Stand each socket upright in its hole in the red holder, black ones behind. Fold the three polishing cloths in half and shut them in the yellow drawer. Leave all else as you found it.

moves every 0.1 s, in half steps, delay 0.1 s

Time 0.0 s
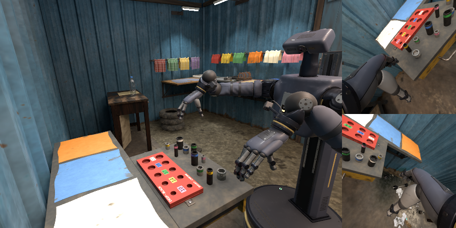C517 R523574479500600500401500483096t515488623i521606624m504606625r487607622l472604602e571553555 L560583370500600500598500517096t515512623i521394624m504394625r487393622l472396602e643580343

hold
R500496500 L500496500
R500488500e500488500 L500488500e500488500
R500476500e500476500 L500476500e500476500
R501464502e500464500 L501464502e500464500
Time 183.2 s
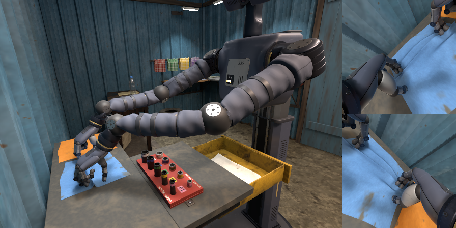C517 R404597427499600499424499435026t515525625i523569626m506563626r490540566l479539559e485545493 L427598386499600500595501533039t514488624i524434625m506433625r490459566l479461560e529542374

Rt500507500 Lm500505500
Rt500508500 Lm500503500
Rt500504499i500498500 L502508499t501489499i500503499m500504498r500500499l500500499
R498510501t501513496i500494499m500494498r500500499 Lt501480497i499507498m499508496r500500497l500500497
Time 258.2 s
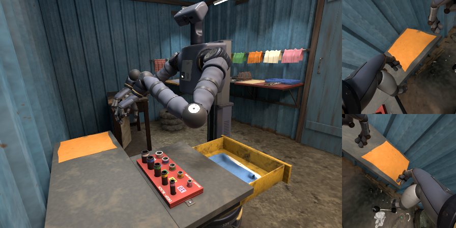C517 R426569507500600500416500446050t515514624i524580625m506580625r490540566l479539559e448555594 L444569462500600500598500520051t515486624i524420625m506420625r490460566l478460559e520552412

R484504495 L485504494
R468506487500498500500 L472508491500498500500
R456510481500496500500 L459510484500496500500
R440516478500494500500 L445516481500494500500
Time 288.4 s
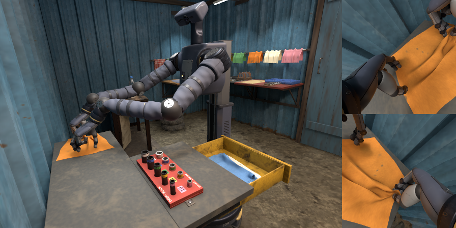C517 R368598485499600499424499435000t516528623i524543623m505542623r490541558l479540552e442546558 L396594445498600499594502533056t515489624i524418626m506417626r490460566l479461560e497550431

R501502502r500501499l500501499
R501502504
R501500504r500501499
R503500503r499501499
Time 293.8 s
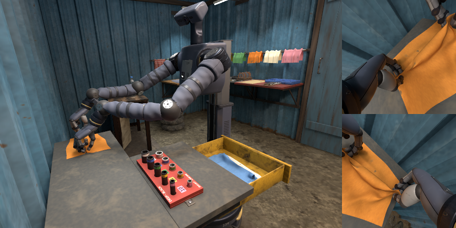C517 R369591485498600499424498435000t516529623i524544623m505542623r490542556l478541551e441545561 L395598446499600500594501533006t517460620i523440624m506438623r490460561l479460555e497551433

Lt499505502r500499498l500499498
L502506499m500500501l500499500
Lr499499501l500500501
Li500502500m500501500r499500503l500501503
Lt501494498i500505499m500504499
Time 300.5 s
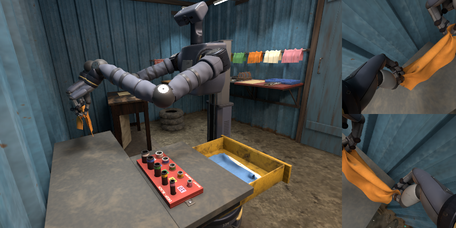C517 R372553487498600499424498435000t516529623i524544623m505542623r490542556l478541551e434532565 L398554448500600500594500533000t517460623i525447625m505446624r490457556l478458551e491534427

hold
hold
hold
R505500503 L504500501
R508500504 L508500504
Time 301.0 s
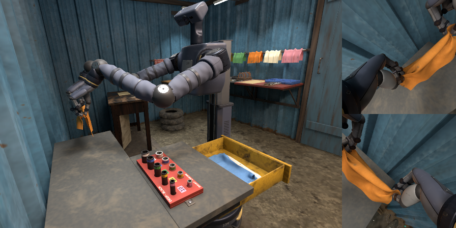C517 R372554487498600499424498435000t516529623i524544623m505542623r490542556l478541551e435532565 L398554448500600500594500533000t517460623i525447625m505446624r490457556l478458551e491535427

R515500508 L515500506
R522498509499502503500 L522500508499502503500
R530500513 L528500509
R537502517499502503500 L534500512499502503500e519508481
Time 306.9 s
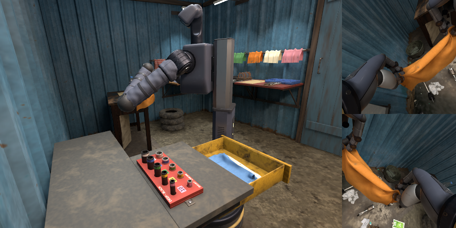C517 R458557606484598509406482527000t516530623i523544624m505542623r490542556l478541551e535553649 L439557563485599508578516440000t517460623i525447625m505447624r490457556l478458551e442550477

B459500500
R504498499 B452500500
B445500500
B439500500
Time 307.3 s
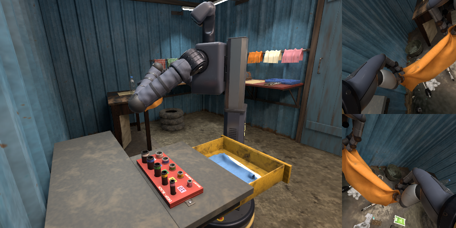C517 R475557598483598509406482527000t516530623i523544624m505542623r490542556l478541551e550553642 L456556555485599508578517440000t517460623i525447625m505447624r490457556l478458551e457550469

B435500500
B432500500
B430500500
B429500501
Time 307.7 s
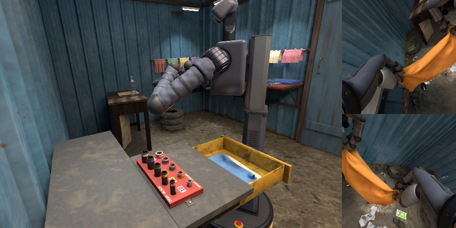C517 R500556585483598509406482527000t516530623i523544624m505542623r490542556l478541551e574553629 L481556542485598508578517440000t517460623i525447625m505447624r490457556l478458551e481550457

B430500501
B432500500
B435500500
L498500501 B439500500
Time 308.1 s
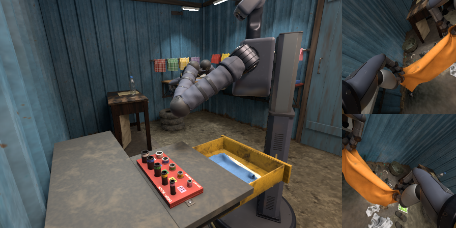C517 R527556572483598509406481527000t516530623i523544624m505542623r490542556l478541551e600553616 L508556528484598508578517440000t517460623i525447625m505447624r490457556l478458551e508550443

B445500500
B452500500
B460500500
B468500500
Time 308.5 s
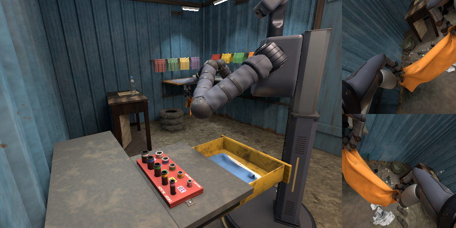C517 R547556561483598509406481527000t516530623i523544624m505542623r490542556l478541551e622553605 L528556518484598508578517440000t517460623i525447625m505447624r490457556l478458551e529550433

B477500500
B486500500
B495500501
B499500506
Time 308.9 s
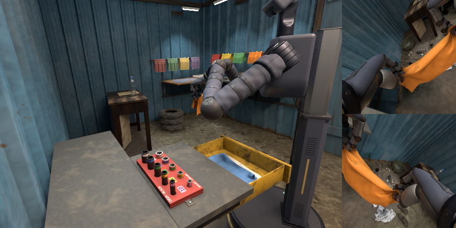C517 R555556557483598509406481527000t516530623i523544624m505542623r490542556l478541551e631553601 L536556514484598508578517440000t517460623i525447625m505447624r490457556l478458551e539550428

B501500515
B500500526
R501498497 B500500536
L501500496 B500500545
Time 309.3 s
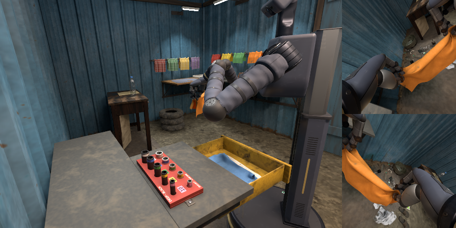C517 R550556553483598508404482522000t516530623i523544624m505542623r490542556l478541551e627553600 L534556509484598507581517444000t517460623i525447625m505447624r490457556l478458551e541550423

R499498498 B500500553
R497500499 B500500560
L499500498 B500500567
B500500573
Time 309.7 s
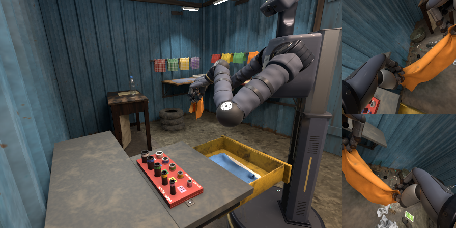C517 R540556536482598505402482507000t516530623i523544624m505542623r490542556l478541551e609553595 L530556489483598504589517458000t517460623i525447625m505447624r490457556l478458551e551550408

L501498497 B500500577
L501498497 B500500579
B500500581
B500500583
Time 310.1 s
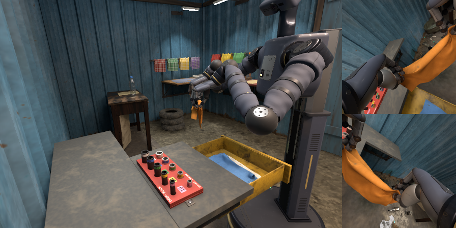C517 R530556509481598501403482484000t516530623i523544624m505542623r490542556l478541551e584553583 L532556462483598501596517480000t517460623i525447625m505447624r490457556l478458551e570550388

B500500583
B500500581
B500500577
B500500573
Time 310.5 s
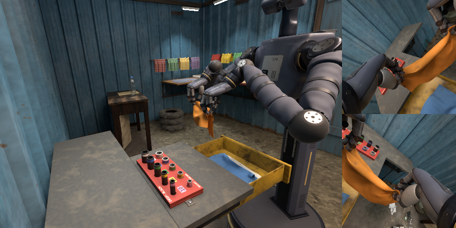C517 R527556480482598496410482461000t516530623i523544624m505542623r490542556l478541551e561553565 L540556434483598497598517503000t517460623i525447625m505447624r490457556l478458551e595550371

B500500568
B500500562
L500500500 B500500555
B500500547
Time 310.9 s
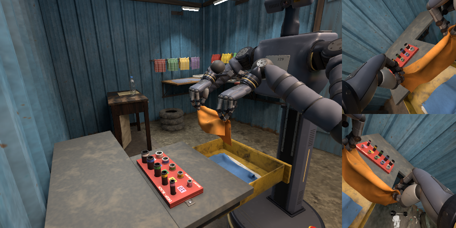C517 R529556456483598493419482444000t516530623i523544624m505542623r490542556l478541551e546553545 L551556414484598493596517522000t517460623i525447625m505447624r490457556l478458551e618550363

B500500537
L499500503 B500500528
B500500518
R499500503 B500500509
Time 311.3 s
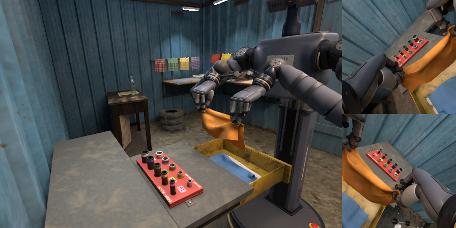C517 R532556444483598491425482436000t516530623i523544624m505542623r490542556l478541551e539553533 L558556404485598492593517532000t517460623i525447625m505447624r490457556l478458551e632550360

R499500504
hold
hold
L500500500
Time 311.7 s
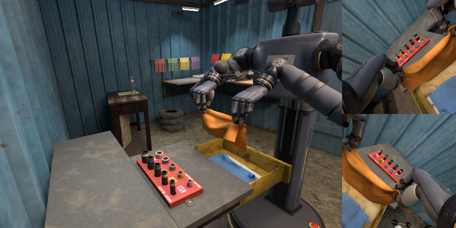C517 R533556443484598491426481435000t516530623i523544624m505542623r490542556l478541551e538553531 L558556404485598491593517533000t517460623i525447625m505447624r490457556l478458551e634550360

hold
hold
hold
hold
hold
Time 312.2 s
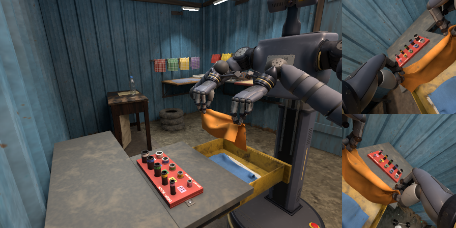C517 R533556444484598491426482436000t516530623i523544624m505542623r490542556l478541551e538553531 L558556404485598491593517533000t517460623i525447625m505447624r490457556l478458551e633550360

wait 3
R500504500 L501504502
R503508501 L503508501
R503514503499500503500 L503516503499500503500
R506522504 L505522503
R506532506497500503500 L506530504497500505500
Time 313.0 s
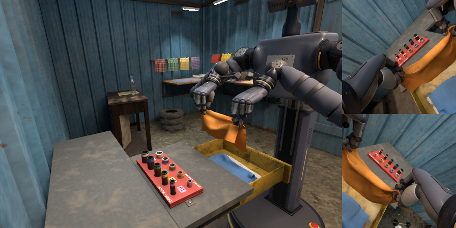C517 R533558444483598490426481436000t516530623i523544624m505542623r490542556l478541551e539554532 L559558404484598491593518533000t517460623i525447625m505447624r490457556l478458551e635551360

R507540508497500505500 L508538506496502506500
R509546508496500506500 L509546508496502506500
R509550508496502506500 L509552508496500506500
R506550506496502508500 L508552506497500505500
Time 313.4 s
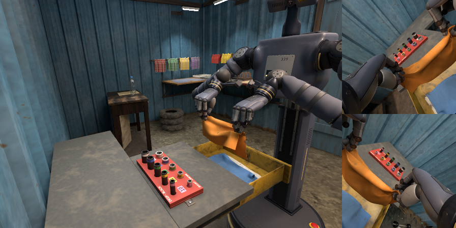C517 R534566445480597488427477436000t516530623i523544624m505542623r490542556l478541551e543558538 L560566405481597489592522532000t517460623i525447625m505447624r490457556l478458551e640555361

R504550505498500507500 L505548503498500507500
R503548501497500505500 L502548499498500507500
R500546500497500505500 L499548498496500506500e526510502
R498546501497500505500e515506520 L499546498496500506500
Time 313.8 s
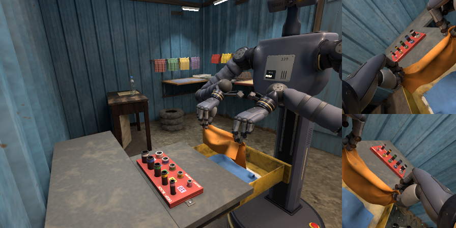C517 R535577446475596486427472437000t516530623i523544624m505542623r490542556l478541551e549561544 L561577406476596487591527531000t517460623i525447625m505447624r490457556l478458551e647559362

R498544501497500505500 L497544499497500505500
R495538497496500506500 L495538497497500505500
R490530495496500506500 L492532494497500505500
R487526494496500506500 L489526491497500505500
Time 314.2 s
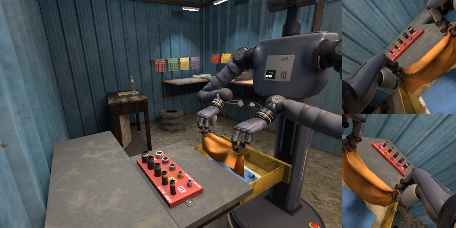C517 R534586445472595484428468438000t516530623i523544624m505542623r490542556l478541551e552563547 L560586406473595484590531531000t517460623i525447625m505447624r490457556l478458551e652562364

R485522492497500505500 L486524490496500506500
R484520491497500505500 L484520491496500506500
R484516491497500505500 L485518492497500505500
R490512495497500505500 L489512493499500504500
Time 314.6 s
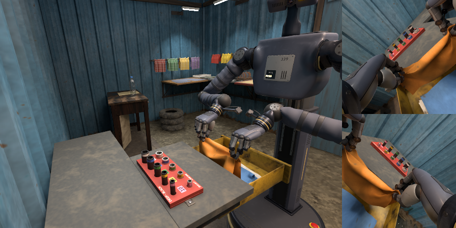C517 R531591443468593482430464439000t516530623i523544624m505542623r490542556l478541551e554564548 L557591404469593482589535530000t517460623i525447625m505447624r490457556l478458551e653563365

R493508498 L494506496
L497504497
L499502498498500501500
hold
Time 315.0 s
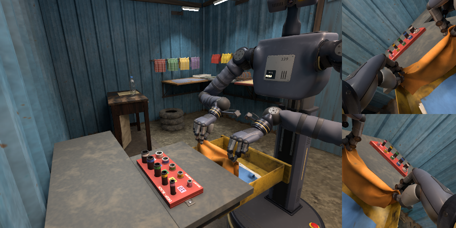C517 R529593443466592481430462439000t516530623i523544624m505542623r490542556l478541551e554565547 L555593403467593482588537530000t517460623i525447625m505447624r490457556l478458551e653563365

hold
R500500500 L500498500
hold
hold
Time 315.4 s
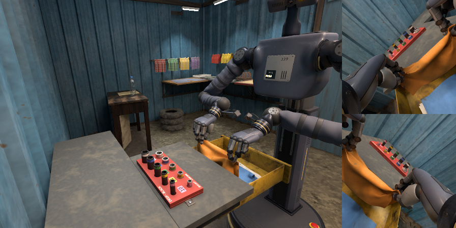C517 R529593443466592481430462439000t516530623i523544624m505542623r490542556l478541551e554565547 L555593403467593481588537529000t517460623i525447625m505447624r490457556l478458551e653563365

hold
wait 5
R500502500 L502504499
R500508500 L502506499
R503516501 L503512501
